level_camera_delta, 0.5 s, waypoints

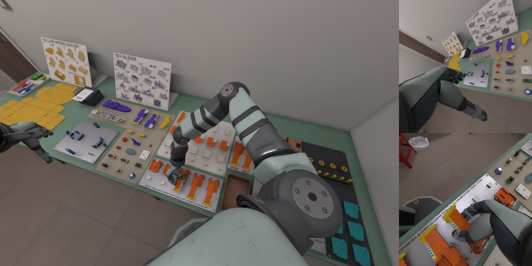R -90 697 215, 43 79 -44, -86 51 8, 32, tips 13 16 104, 20 61 105, 5 60 105, -9 36 47. L -424 361 213, 0 100 0, 52 0 -85, 81, tips 13 10 103, 18 -89 104, 3 -89 105, -11 -90 102. Base. Head -31 54. Camera 749, 0 81 58, 100 0 0

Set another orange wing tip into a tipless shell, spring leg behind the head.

R502503503507512525486t502521495i499490498m500490497r500500501 L501500500500500500500 B501500500 E501499
